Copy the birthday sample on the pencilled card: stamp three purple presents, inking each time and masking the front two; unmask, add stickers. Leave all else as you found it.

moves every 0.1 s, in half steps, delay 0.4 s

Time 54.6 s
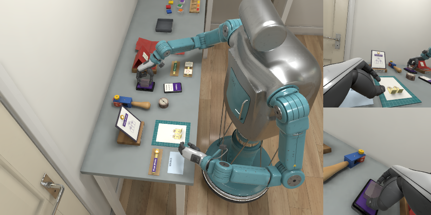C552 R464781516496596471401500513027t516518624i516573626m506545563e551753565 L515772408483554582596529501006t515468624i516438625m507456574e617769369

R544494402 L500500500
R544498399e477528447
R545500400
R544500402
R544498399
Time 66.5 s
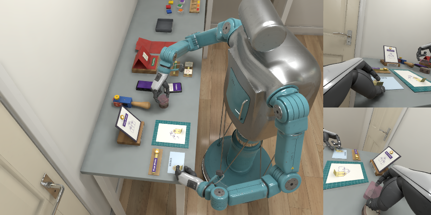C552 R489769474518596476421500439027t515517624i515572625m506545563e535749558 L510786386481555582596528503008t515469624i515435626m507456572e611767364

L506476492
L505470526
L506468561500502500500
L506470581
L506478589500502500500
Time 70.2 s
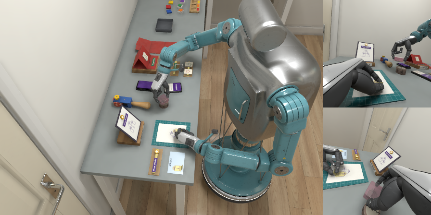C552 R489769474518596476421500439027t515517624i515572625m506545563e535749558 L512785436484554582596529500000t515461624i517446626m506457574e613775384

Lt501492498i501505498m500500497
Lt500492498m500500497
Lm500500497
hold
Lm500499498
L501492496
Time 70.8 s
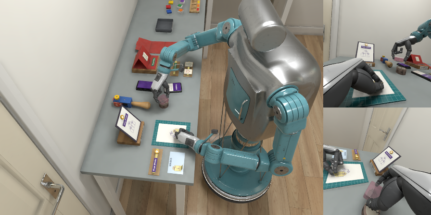C552 R489769474518596476421500439027t515517624i515572625m506545563e535749558 L512785436484554582596529500000t515460625i517449625m506457571e613775384

L502474487
L499470465
L499484434500498503500e505490462
L500498411e508486453
L501504404
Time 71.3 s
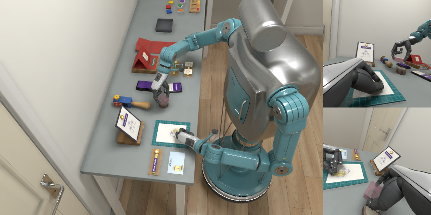C552 R489769474518596476421500439027t515517624i515572625m506545563e535749558 L512784435484554582596528500000t515460625i517450625m506456567e613775384

L500502402501500501500
L498502404501498501500
L498508418
L501516443
L500518469
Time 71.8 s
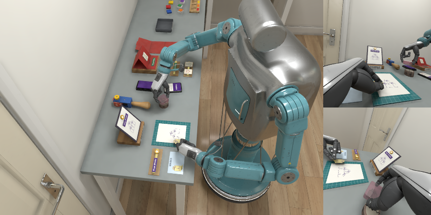C552 R489769474518596476421500439027t515517624i515572625m506545563e535749558 L512781418483554582596530501000t515460625i517450625m506455567e614772374

hold
L500502497
hold
hold
L499504499499500496500
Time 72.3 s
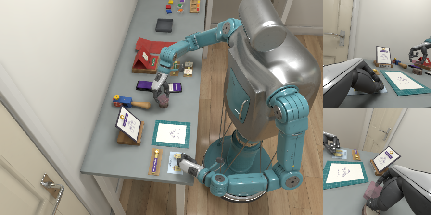C552 R489769474518596476421500439027t515517624i515572625m506545563e535749558 L512784400482554582595530502000t515460625i517450625m506455567e614769367

L497506500500500492500
L497506500500500492500
L499506499
L500504500
L500502500t501492497i500503499m500500499
hold
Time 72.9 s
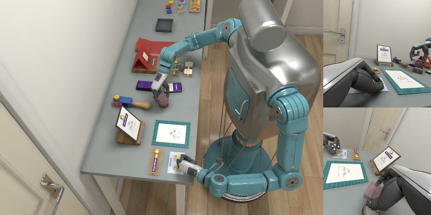C552 R489769474518596476421500439027t515517624i515572625m506545563e535749558 L512785399483554582596527502000t515460625i517450625m506455567e614769367

L500500500501500499500
hold
hold
Lt501496499i500502500
Lt500499500i500499500
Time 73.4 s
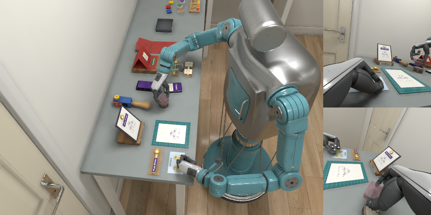C552 R489769474518596476421500439027t515517624i515572625m506545563e535749558 L512786399484555582597526502000t515460624i517449625m506455566e613768366

Lt500501500i500499500
Lt500502500i500499500
Lt500503500i500499501
Lt500503500i499498501
Lt500508500i499491500m500501503
Li498489501m500501505
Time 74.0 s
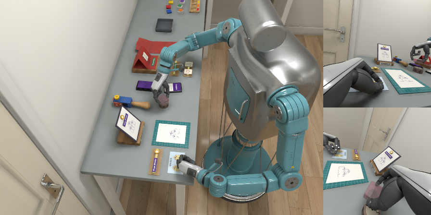C552 R489769474518596476421500439027t515517624i515572625m506545563e535749558 L512785399484554583597525502000t515461625i516447626m506456566e613768366

Lt500504500i499493499m500501505
Li500498499m500500505
Lt500499500m500500502
Lm500500502
L500498497
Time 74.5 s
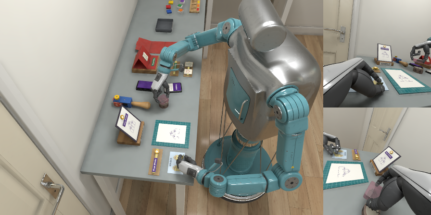C552 R489769474518596476421500439027t515517624i515572625m506545563e535749558 L512785399484554583597525502005t515468625i515440627m506456569e613768366

L502494490
L503488483
L506484475
L489474477t500505500i499495500
L458464485499502496500t500509500i499492500
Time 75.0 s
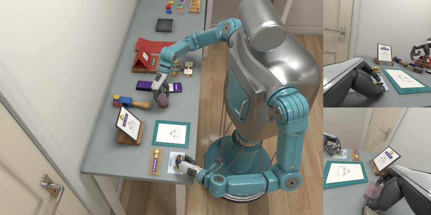C552 R489769474518596476421500439027t515517624i515572625m506545563e535749558 L512785399484554583597525502006t515468625i516438626m506457574e613768366

L429462496497508489500
L414470497497512480500
L405484497496516473500i500498500
L402494497496516470500
L411500497496512476500
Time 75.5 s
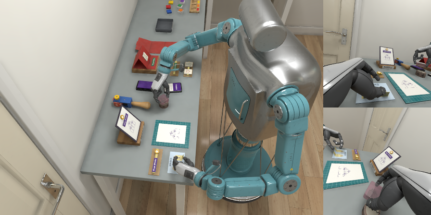C552 R489769474518596476421500439027t515517624i515572625m506545563e535749558 L507779394487555582597523500015t515474625i515433626m506457574e610766362

L426504499499508487500
L451504498499502496500
L477502500499500499500
hold
hold
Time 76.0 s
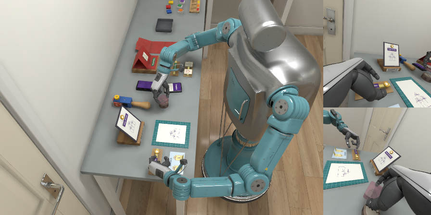C552 R489769474518596477421500439027t515517624i515572625m506545563e535749558 L486776394509557582599502488019t515477625i515430626m506457574e576757359

hold
L501514516
L504526533
L507532544
L505530542
L505524534
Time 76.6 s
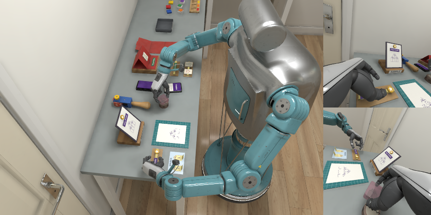C552 R489769474518596476421500439027t515517624i515572625m506545563e535749558 L480776394511557581599500486019t515477625i515430626m506457574e569754361

L503516525
L503514520
L503514517
L503508511
hold
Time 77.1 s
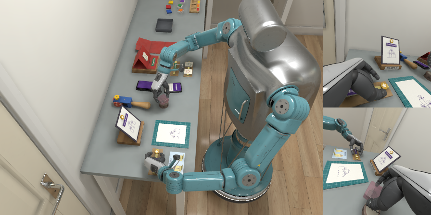C552 R489769474518596476421500439027t515517624i515572625m506545563e535749558 L481783402511557581599500486019t515477625i515430626m506457574e570758365

hold
Lt500496500i500504500
Lt500494500i500506500
Lt500494500i500506500
Lt500495500i500506500
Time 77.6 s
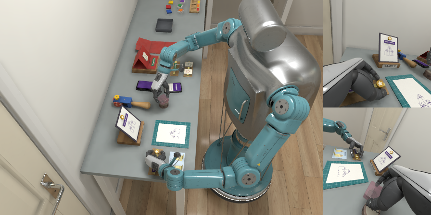C552 R489769474518596476421500439027t515517624i515572625m506545563e535749558 L481786407511557581599500486019t515477625i515430626m506457574e571759367

Lt500495500i500506500
Lt500500499
Lt501496498i501505498
Lt501492498i501508497m500500497
Lt501491498
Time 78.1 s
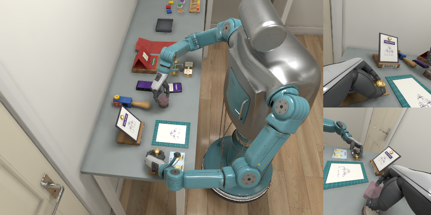C552 R489769474518596476421500439027t515517624i515572625m506545563e535749558 L481786407511557581599500486009t515471625i515437626m506457574e571759367

L500500500m500500497
Li501508498m500500497
Lm500500497
Lm500500497
hold
Lm500500497
hold
L500492506
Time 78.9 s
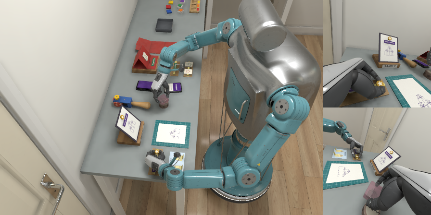C552 R489769474518596476421500439027t515517624i515572625m506545563e535749558 L481786407511557581599500486008t515470624i515438626m506456569e571759367

L501476516m500500497
L505472540
L510486571500502500500
L513500596m500499499
L513504602500502500500
L512510589500502500500
L509518564
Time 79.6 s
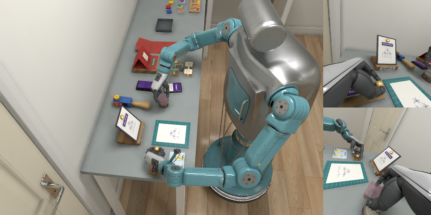C552 R489769474518596476421500439027t515517624i515572625m506545563e535749558 L482782411511558581599500486008t515470624i515438626m507456564e572760367

L505518537501502501500
hold
L500502503500500500500
hold
hold
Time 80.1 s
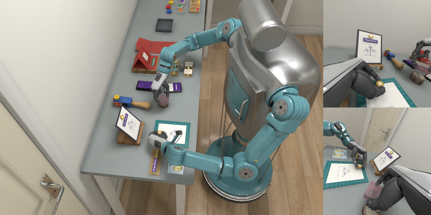C552 R489769474518596476421500439027t515517624i515572625m506545563e535749558 L485784433513558581599500485008t515470624i515438626m507455563e573764376

L500506500
L500512500
hold
hold
hold
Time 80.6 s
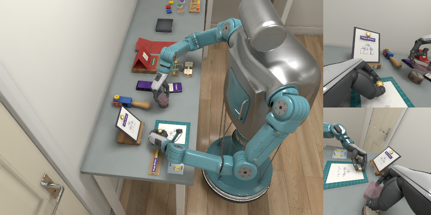C552 R489769474518596476421500439027t515517624i515572625m506545563e535749558 L485785435513557581599500484008t515470624i515438626m507455563e573765377

Lt500496499i501504499
Lt500501500i500501500
Li500499500
Lt500502500i500498500
Lt500502500i500498500
Lt500503500i500497500
Lt500506500i500494500m500501504
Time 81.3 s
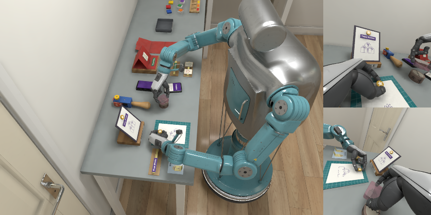C552 R489769474518596476421500439027t515517624i515572625m506545563e535749558 L485787435513557581599500484009t515471624i515438626m507455563e573765377

hold
Lm500500506
Lm500500506
L500498497m500500506
L499494490m500501504
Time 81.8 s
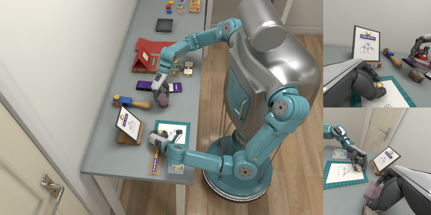C552 R489769474518596476421500439027t515517624i515572625m506545563e535749558 L485787435513557581599500484015t516475624i515433626m507456564e573765377

L496488482t500499500m500500502
L495482474m500500502
L493482459i500502499
L492486438t500496500i500506499m499500500
L490488418t500498500i500502500m499500500
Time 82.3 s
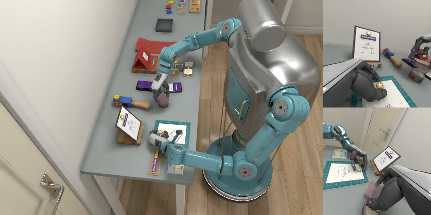C552 R489769474518596476421500439027t515517624i515572625m506545563e535749558 L485786434513557581599500484020t515478624i515430626m507457573e573765377

L487490404t500498500i500501500
L487488398t500494499i501505499m500500498
L486488397500498500500t500499500i500501500m501500500
L486488397t500496499i500504499m500500499
L486488397t499502501i499497501m500500501
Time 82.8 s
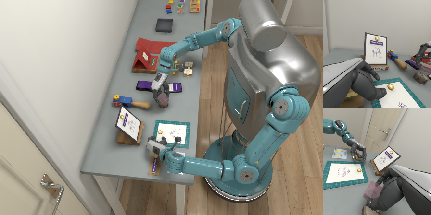C552 R489769474518596476421500439027t515517624i515572625m506545563e535749558 L483782421513557581599500484015t516475624i516433625m506457574e572762371

L486488397
L486490397499498499500
L487490406t500501500
L490492423
L494494450
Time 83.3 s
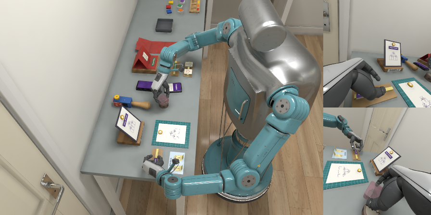C552 R489769474518596476421500439027t515517624i515572625m506545563e535749558 L479779394512557581599500485011t516471624i516436625m506457573e567754362

L497498477
hold
hold
hold
hold
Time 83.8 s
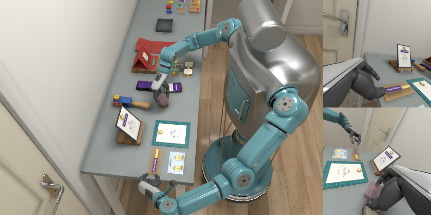C552 R489769474518596476421500439027t515517624i515572625m506545563e535749558 L476777372512557581599500486014t515474625i515433626m506457574e558742357

L503512517
L505524534
L507530544
L507530544501498501500
L505524537
L504518527
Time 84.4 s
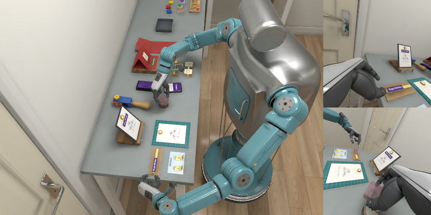C552 R489769474518596476421500439027t515517624i515572625m506545563e535749558 L476778373512558581599500486014t515474625i515433626m506457574e559742357

L503514520
Rt502517497 L503512517
L501508510
hold
hold
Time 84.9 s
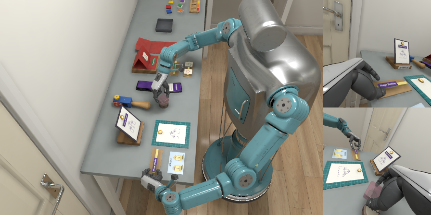C552 R489769474518596476421500439027t515517624i515572625m506545563e535749558 L478784382511557581599500487014t515474625i515433626m506457574e563750361

Lt500496500i500504500
Lt500494500i500507500
hold
Lt500495500i501507500
Lt500495500i501507500
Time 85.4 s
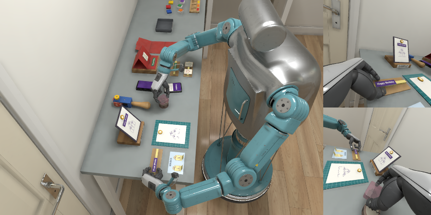C552 R489769474518596476421500439027t515517624i515572625m506545563e535749558 L478786385511557581599500487014t515474625i515433626m506457574e564751362

Lt500499499i500504499
Lt501495498i501506497
Lt501491497i502509496m500500497
hold
Li501508498m500500497
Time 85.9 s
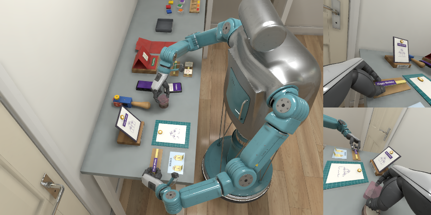C552 R489769474518596476421500439027t515517624i515572625m506545563e535749558 L478786385511557581599500487005t515468625i516441627m506457574e564751362

Lm500500497
Lm500500497
hold
Lm500500497
hold
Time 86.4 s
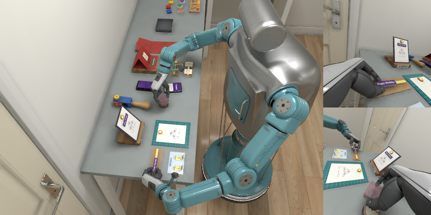C552 R489769474518596476421500439027t515517624i515572625m506545563e535749558 L478786385511557581599500487004t515468624i516442625m506457571e564751362

Lm500500497
L501490504
L503474511m500500497
L508472534
L518486564500502500500
L523498587m500499499
L524502594500502500500e532530516
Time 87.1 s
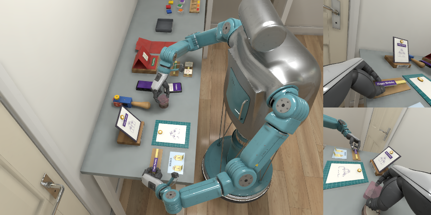C552 R489769474518596476421500439027t515517624i515572625m506545563e535749558 L478786385511557581599500487004t515468624i516442626m506456566e564751362

L524502594
L526502592500502500500
L524504594
L523504592
L520508578501502499500
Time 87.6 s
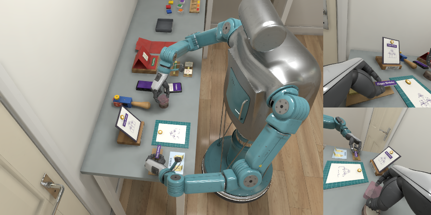C552 R489769474518596476421500439027t515517624i515572625m506545563e535749558 L482782402512558581599500486005t515468624i516442626m506456563e572758364

L515516555
Rt500517497 L510516530
L504508513
hold
hold
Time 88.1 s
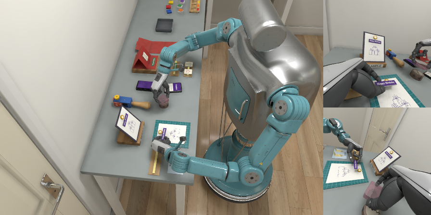C552 R489769474518596476421500439027t515517624i515572625m506545563e535749558 L489783425513558581599500484005t515468624i516442626m506455563e577764371

hold
L499504499499498501500
L500506500499494501500
L501508499
L501508499
hold
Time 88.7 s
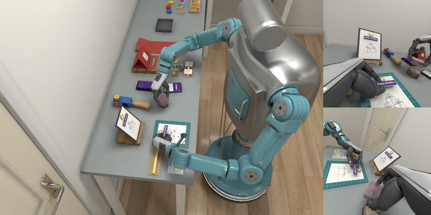C552 R489769474518596476421500439027t515517624i515572625m506545563e535749558 L490785430513557581599499484005t515468624i516442626m506455563e578765373

hold
hold
Lt500496499i500504499
Lt500501500i500501500
Li500499500
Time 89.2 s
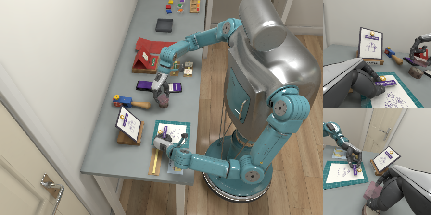C552 R489769474518596476421500439027t515517624i515572625m506545563e535748558 L490787429511558581599500487005t516468624i516442626m506455563e579766373

Lt500502500i500499500
Lt500502500i500498500
Lt500503500i500497500
Lt500507500i500492499m500501504
Lt499507500i499493499
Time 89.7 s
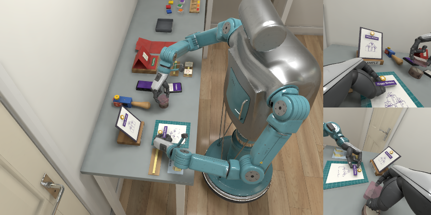C552 R489769474518596476421500439027t515517624i515572625m506545563e535749558 L490787429511558581599500487007t516469624i516440626m506455563e579766373

Lt499505500i499496500m500501508
Lt499502500
L500498497
L499494490t499500500m500500502
L496488482t500499500m500500502
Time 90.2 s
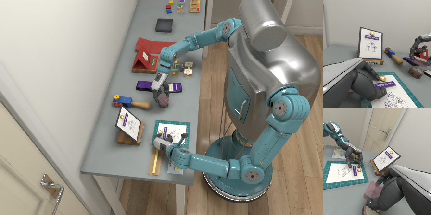C552 R489769474518596476421500439027t515517624i515572625m506545563e535749558 L490787429511558581599500487017t516476624i515433625m507456566e579766373

L496482476t500497500m500500502
L492480491t500495500i500507500m500499502
L483482525t500495500
L477486548t500495500i501508499
L478488549t500496500i501508499
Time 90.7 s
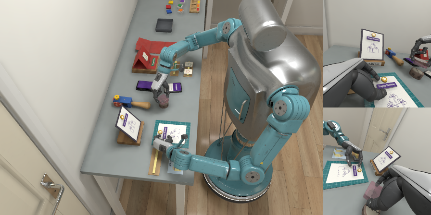C552 R489769474518596476421500439027t515517624i515572625m506545563e535749558 L489785427511558581599500487017t515477624i515432626m507457572e579766372

L484490535t500496500i501506500
L493494515501500501500t500496500i501504500
L499500504t500495500i501505500
Lt500495500i501505500
Lt500495500i500504500
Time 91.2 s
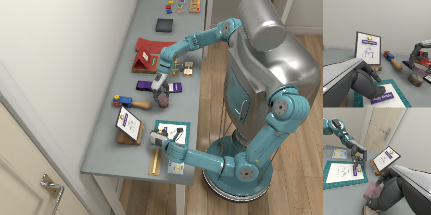C552 R489769474518596476421500439027t515517624i515572625m506545563e535749558 L485781434511558581599500486005t515470624i516443625m507456574e574764375

L500502500t500495500
L501514499t500495500
L501528499t500495500
L500528500t500496499i501504499
L500522500t500496498i501506498m500500498
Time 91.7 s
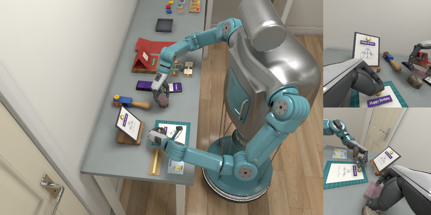C552 R489769474518596476421500439027t515517624i515572625m506545563e535749558 L484781435511557581599501486000t515463624i517449626m507456574e573764376

L500518500t500496498i501506498m500500497
Rt502517497 L500518500500500497500t500494498i501507498m500500497
L501516501t499489496i502511496m500500497
L501516501t499486495i502514495m500500497
L501516501497500500500m500500497
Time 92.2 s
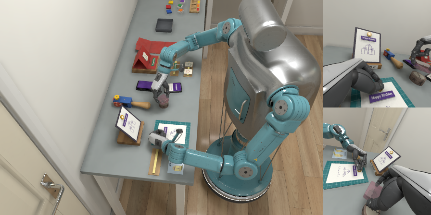C552 R489769474518596476421500439027t515517624i515572625m506545563e535748558 L484786435511557581599501486000t517460625i517449625m507456573e573765377

Lt498487496i502511496m500500497
Lt497491497i501505498m500500497
L503508500t497492498i501504499m500500499
L504494501t497493498m500500501
L507484499t497493498i500504499m500500503
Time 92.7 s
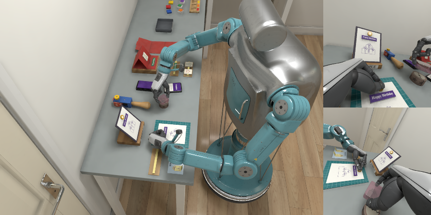C552 R489769474518596476421500439027t515517624i515572625m506545563e535748558 L484786435511556582599501487000t518460624i517451625m507456568e573765378

L517480492t498491498i500506498
L524484488t500487496i502511496m500500501
L527496485t500486495i502512495m500500497
L521506488t500490496i501509496
L511518494t500488496i501511496
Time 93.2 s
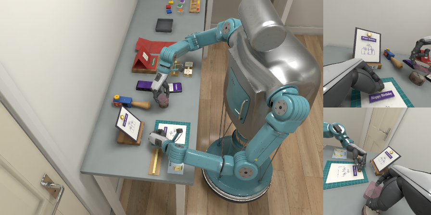C552 R489769474518596476421500439027t515517624i515572625m506545563e535749558 L485784435511557581599500487000t516460625i517450625m507456568e574765377

L503524500t501486495i503514495m500499498
L499524501t500494498i501507498m500500497
L500518500t499497499i500503499m500500499
Lt497498499m500501502
Lt496494497i500506498m500500504
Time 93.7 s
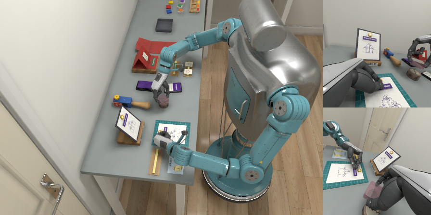C552 R489769474518596476421500439027t515517624i515572625m506545563e535748558 L490786432511558581599500487000t516458624i517448626m507456566e579766374

Lt497489495i502511495m500500502
Lt497486495i502513495m500499499
R497496503 L503510503m500500497
R493478515 L501498504i501513495m500500497
R485456531 L501482501m500500498
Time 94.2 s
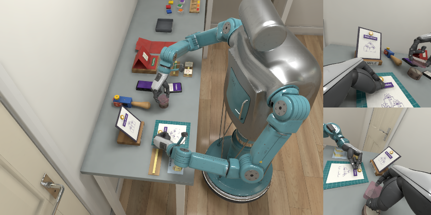C552 R489769474518596476421500439027t515517624i515572625m506545563e535748558 L490787432511557582599501487000t520459624i517449625m507456567e579767374

R478438552500504500500 L499458490i502515494m500499499
R474432565501512499500 L496438473i502514494
R471444570500524500500 L492436443t499494497i501507497m500500502
R472464569500532500500 L488444419t498507500i499492501m500500506
R475484563500536500500 L487450406t498516500i499483501m500503509
